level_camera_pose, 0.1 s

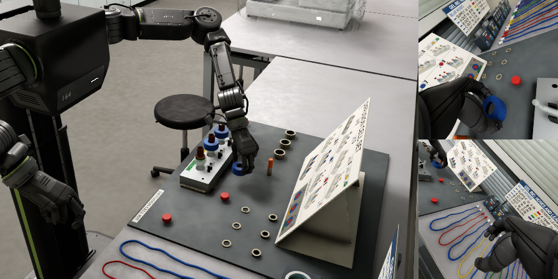R -274 577 598, 0 100 0, 99 0 -16, 42, tips 13 12 105, 20 66 105, 5 67 105, -8 33 55, -18 33 50. L 113 729 991, 0 100 1, -47 0 88, 40, tips 13 -10 104, 20 -63 105, 5 -62 105, -8 -34 50, -18 -33 45. Base. Camera 1602, 1 54 84, 100 -3 0
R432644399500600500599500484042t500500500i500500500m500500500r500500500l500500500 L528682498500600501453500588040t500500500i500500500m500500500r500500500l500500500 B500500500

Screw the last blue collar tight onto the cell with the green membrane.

Rt500501500r500500499 L523674499500600501435499576025t501478496i499511498m500511497r499500499l500500499
